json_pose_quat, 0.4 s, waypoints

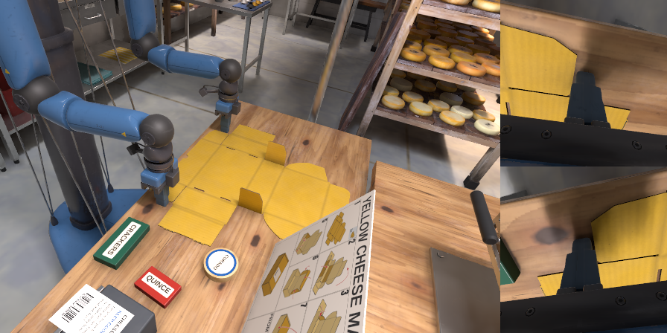R 412 -198 12, 1 -1 -100, -1 100 -1, 0. L 409 214 12, 0 0 -100, -1 100 0, 0. Base. Camera 770 -690 643, -20 75 -63, 93 36 13
{"right": {"position": [0.412, -0.198, 0.012], "rotation": [0.003, -0.005, 1.000, -0.003], "gripper": 0.000}, "left": {"position": [0.409, 0.214, 0.012], "rotation": [0.001, -0.005, 1.000, 0.001], "gripper": 0.000}, "base": [0.000, 0.000, 0.000]}

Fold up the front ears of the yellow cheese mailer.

{"right": {"position": [0.413, -0.185, 0.021], "rotation": [0.001, -0.004, 1.000, 0.001]}, "left": {"position": [0.410, 0.202, 0.022], "rotation": [-0.002, -0.005, 1.000, -0.002]}}
